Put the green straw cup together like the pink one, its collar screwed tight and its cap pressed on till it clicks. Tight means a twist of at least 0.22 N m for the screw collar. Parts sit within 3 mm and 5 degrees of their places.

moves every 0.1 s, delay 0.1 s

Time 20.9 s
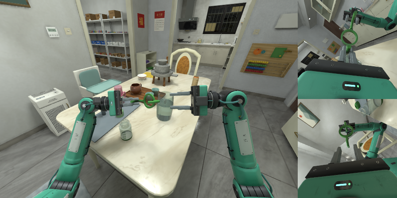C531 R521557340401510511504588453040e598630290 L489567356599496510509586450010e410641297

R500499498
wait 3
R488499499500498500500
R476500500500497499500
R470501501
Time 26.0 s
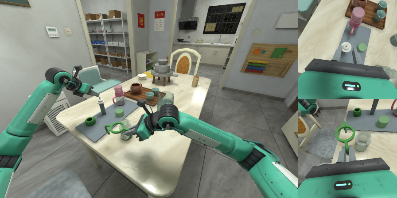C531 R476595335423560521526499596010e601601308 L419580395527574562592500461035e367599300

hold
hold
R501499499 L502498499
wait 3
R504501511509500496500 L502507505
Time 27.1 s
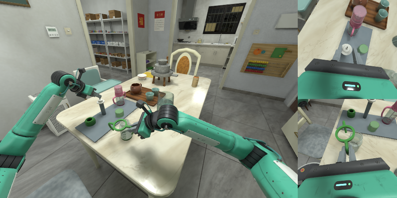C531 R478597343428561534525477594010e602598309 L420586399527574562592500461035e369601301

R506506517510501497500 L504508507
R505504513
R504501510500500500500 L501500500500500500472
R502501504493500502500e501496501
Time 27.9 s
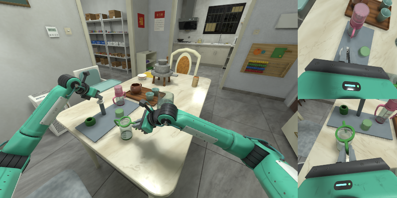C531 R481602353428562533526480594010e604598308 L422590403527574562592500461007e371603302

R500509496490500503500
R500510496495500501500
R500508497
hold
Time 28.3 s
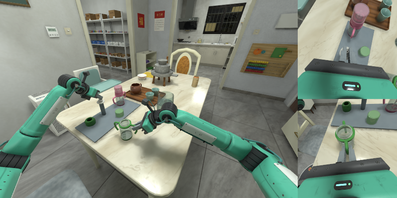C531 R480606351426563522526498597010e603601307 L422590403527574562592500461007e371603302

R501501499
hold
hold
R501500499500500500512
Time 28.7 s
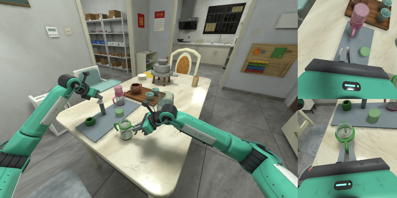C531 R480607351425563522526498596010e603602307 L422590403527574562592500461007e371603302

hold
hold
hold
R500499499500500500540 L501497498
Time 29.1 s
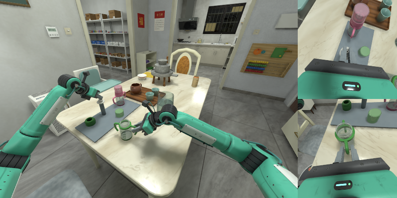C531 R480608351425563522526498596022e603602307 L422590403527574562592500461007e371603302

R498501499501500504540 L501487498
R496503500502500509540 L501475499
R495504501503500513531 L501464499
R492505501503500515500 L501459499
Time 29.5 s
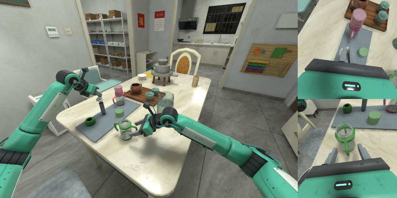C531 R479609351420556523526499597078e604606305 L422583403527574562592500461007e372600304

R488505502504500516500 L500456499e510481519
R485505503504500516500 L502457497e512482519
R482505504504500515500 L510462491503501500500
R482504504504501513500 L519470483506502500500
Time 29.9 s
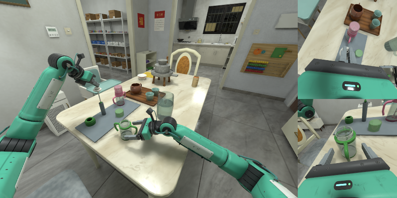C531 R473611353409534524526500597092e602618298 L423565402527574562592500460007e375592311

R486502503502501510500 L529484473507504499500
R490501501502500507500 L538495465508506499500
R495501501 L542501461507507499500
R499499499500500501463 L543502460505509500500
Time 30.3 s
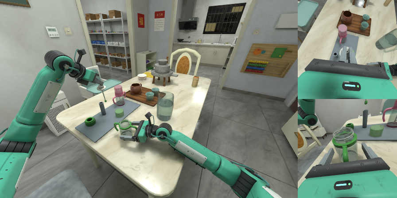C531 R467613355406521526526500597092e597625295 L436560390532566568589504454007e375593311

L543501459501511501500
L543500458498511501500e515504511
L543502457495511501500e517500514
L541504459493511502500e507488511
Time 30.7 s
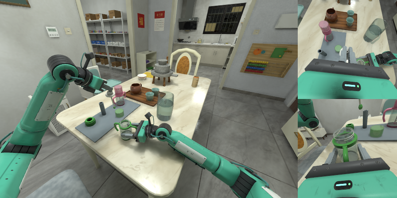C531 R467613355406521526526500596065e596626295 L454561372541566563581505442007e378596312

L535505464493509502500e502482508
L528505470494507502500e499482506
L521504478495505501500e501488505
L513502486497503500500
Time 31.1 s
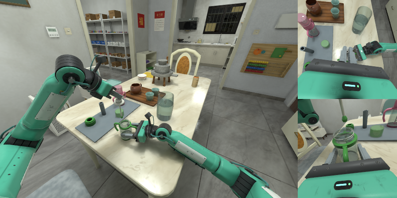C531 R467612355406521526526500596065e596625295 L468563358546573551574502432007e379589316

L507500493498502500500
hold
hold
hold
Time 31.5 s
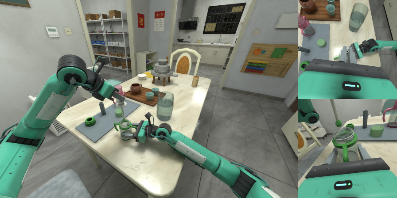C531 R467613355406521526526500596065e596626295 L470564356547574548572500431007e381588317

L502509501
L503520503
L502529502
L501534500
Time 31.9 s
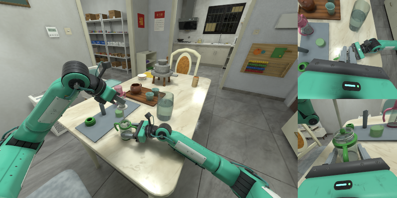C531 R467613355406521526526500597065e596626295 L471570357547574548572500431007e380591316

L501534499
L501530499
L501522498
L500513498
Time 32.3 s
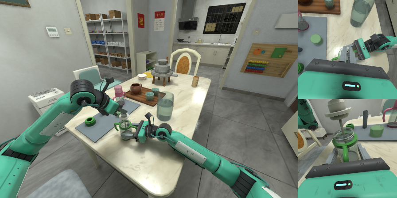C531 R467613355406521526526500597065e596626295 L471584357547574548572500431007e376599309

L500506499
L501501499
hold
hold
L501503499
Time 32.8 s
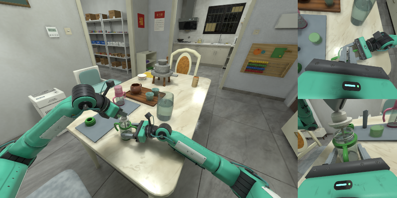C531 R467613355406521526526500596065e596626295 L471587357547574548572500431007e375601307

L500506500
L500507500
L501507499
L501507499
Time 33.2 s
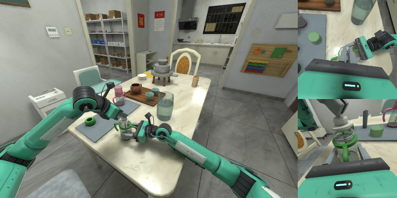C531 R467613355406521526526500596065e596626295 L471589357547574548572500431007e374602306

L501505499
L501503499
hold
hold
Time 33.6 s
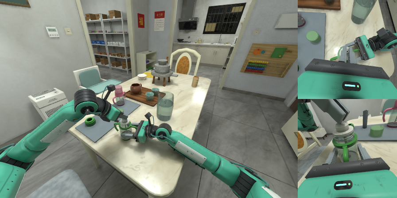C531 R467613355406521526526500596065e596626295 L471592357547574549572500431007e374603305

L500500499500500500515
hold
hold
hold
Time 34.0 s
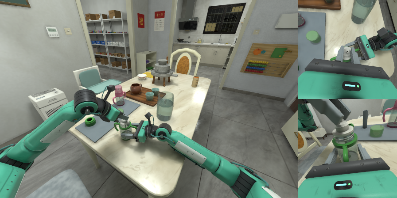C531 R467613355406521526526500597065e596626295 L471592357547574548572500431022e373603304

L500492497500500500540
L497481495500500500540
L494472494500500500534
L491466493499499501500
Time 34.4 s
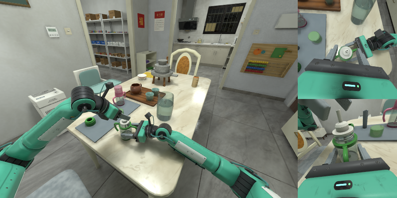C531 R467613355406521526526500596065e596626295 L469585356547574548572500431077e373600306

L484472498498498501500
L474487506497498502500
L463504514495497503500
L457518520492496504500
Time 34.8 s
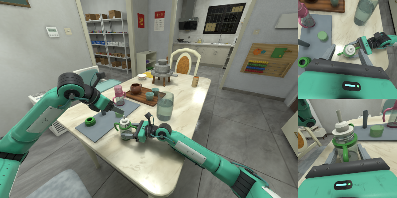C531 R467613355406521526526500596065e596626295 L460579357544577547574499433077e370595306

L453524523489495506500
L451523523487494509500e492496492
L450521522485493511500
L449518521483493513500e496481504
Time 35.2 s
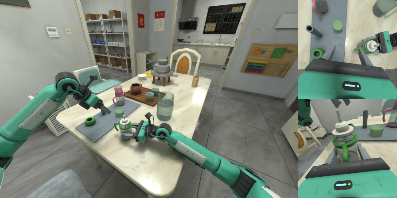C531 R467613355406521526526500597065e596626295 L439588367532588535579495439077e364593299

L448517519482493515500e494467506
L448517518482494515500e496466507
L454521515485495513500e500473508
L465525511488496511500e502483507
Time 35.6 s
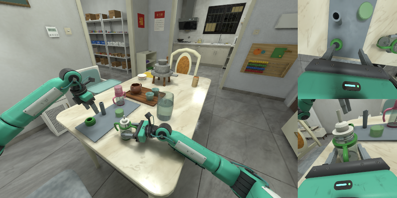C531 R467613355406521526526500596065e596626295 L417597376511599512585496448077e361581300

L478523506492497508500e503491506
L491518502495498505500e503495505
L497511500498499503500
hold
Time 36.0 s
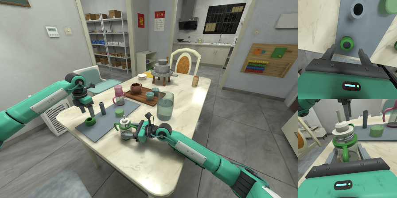C531 R467612355406521526526500596065e596625295 L408607379501600500588499452077e362576302

L501499499500500501500
hold
hold
L500510498
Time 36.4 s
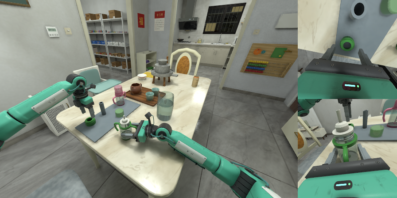C531 R467612355406521526526500596065e596626295 L408607379500600500588500452077e362576302

L499522496
L499527496
L501526498
L501520499
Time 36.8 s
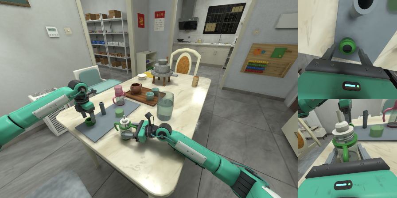C531 R467612355406521526526500596065e596626295 L408616378500600500588500452077e361578300

L501513499
L501506498
L501501499
hold
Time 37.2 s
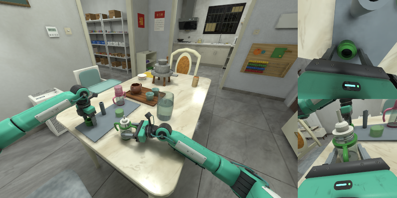C531 R467612355406521526526500596065e596626295 L408622378500600500588500452077e361580299

L500498499500501500476
hold
hold
hold
hold
L501499499
L501499499500500500490
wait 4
L501488499500498500500
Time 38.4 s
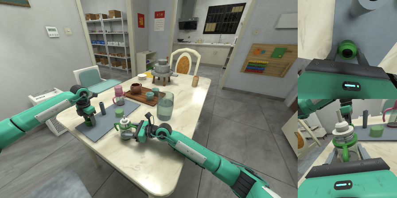C531 R467612355406521526526500596065e596626295 L408622378500600500587500451059e361580299

L503477499500495500500
L511466495499487500500
L521460491497478500500e509484515
L533459487496470500500e510474517
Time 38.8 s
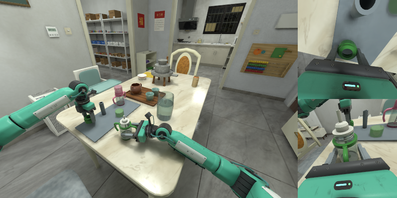C531 R467612355406521526526500596065e596625295 L411611377500600498593499464059e362576303

L540463484497465501500e510466516
L543469483497461502500e511466516
Re498502501 L543473483498459502500e513470515
L541475484499458502500e515475515
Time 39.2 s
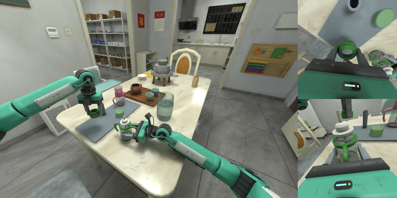C531 R467613355406521526526500596065e596626295 L426598371501600494600500510059e365565308

L540475484500457502500e516474514
Re501497502 L541476484501457503500e517475514
L543476484502458503500e519479515
L546477484503460502500e523481517
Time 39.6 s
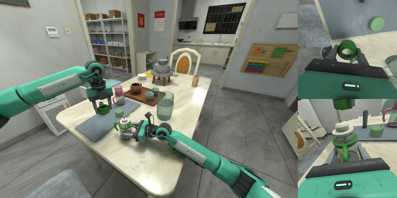C531 R467612355406521526526500596065e596625295 L443587364501600493574504567059e372553313

L547479483503462501500e525482517
L544487484503469501500e523478513
L537500486503476500500e520481510
L524515491503483500500e511495507
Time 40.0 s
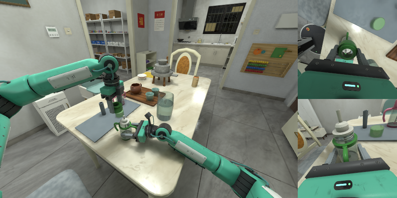C531 R467612355406521526526500596065e596625295 L463580358500600497528503596059e381544320

L511526495502489500500e504508505
L503525498e501511503
L501517499
L500508499
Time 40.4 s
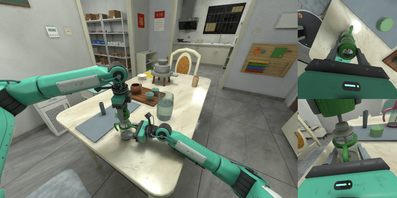C531 R467613354406521526526500597065e596625295 L469589355500600500510500599059e384545321

hold
hold
hold
L500502499499500493500
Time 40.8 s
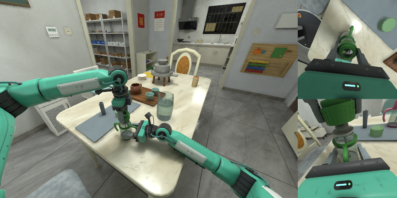C531 R467612355406521526526500597065e596625295 L469591355500600500510500599059e384546321

L500506499497500487500
L498507499496500485500
L500506499496500486500
L501506499498500491500
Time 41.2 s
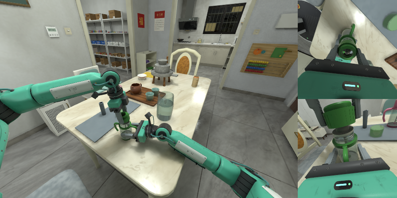C531 R467612355406521526526500596065e597625295 L469594355521598495510503599059e376552317

L503506498
L505504498
L506502498501500503500
L505502499502500508500
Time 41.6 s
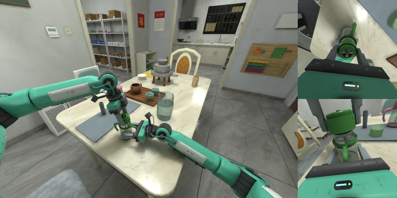C531 R467612355406521526526500596065e597625295 L470596355523597495510503599059e375554317

L503502499503500513500
L502502499504500514500
L501502499503500512500
L500504499502500507500
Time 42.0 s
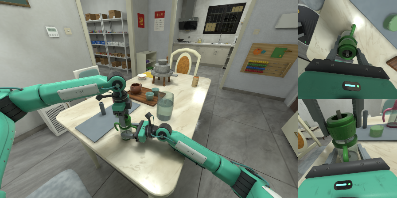C531 R467612355406520526526500596065e596625295 L471597355505600499510501599059e382550321

L499506500501502503500
L499506500500517500500
L500502500500535500500e499502500
L500501500500547501500
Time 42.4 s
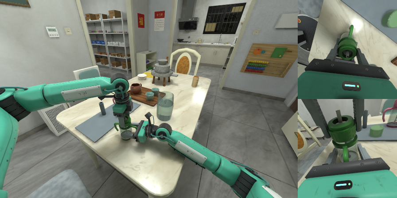C531 R467612355406521526527500596065e597625295 L470599355501600499528500596059e384550322

L500502500500553501500
L500502501500556501500
L501502501500556501500
L501501501500556500500
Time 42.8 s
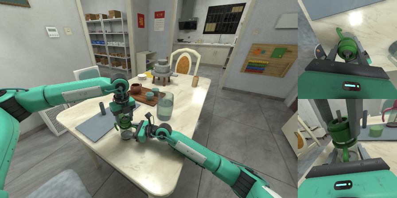C531 R467613355406521526527500596065e597625295 L470599355500600499592500539059e384552323

L501501501500557500500e501503501
L501501501500556500500
L502501501500556500500
L502501501501556500500
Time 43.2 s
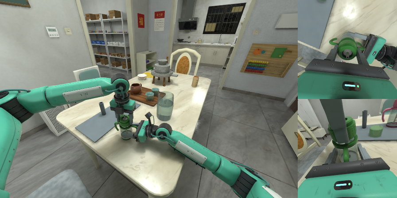C531 R467612355406521526527500596065e597625295 L470599355499600499594500467059e384553323

L502501500501556500500
L502500500500556500500
L502500500500556500500e501503501
L502500500500556500500
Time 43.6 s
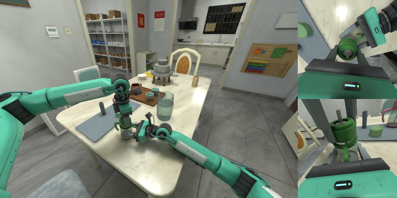C531 R467612355406520526527500596065e597625295 L470600355499600499539500408059e384555324

L503500500500556500500
L503500500500556500500
L503500500501556499500e500503500
R498500498 L503500500501556499500
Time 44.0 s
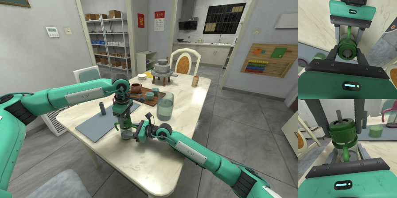C531 R467612355406520526527500596065e597625295 L470600355499600499457498410059e385557324

L503500500501556499500
L503500500501556499500
L503500499501556499500
L503500499500556499500e500502500
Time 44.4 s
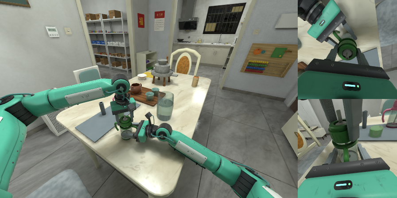C531 R467612355406521526527499596065e597625295 L470600355499600500404499471059e385558324

L503500499500556499500
L502500499500556499500
L502500498499554499500
L502500498499543499500
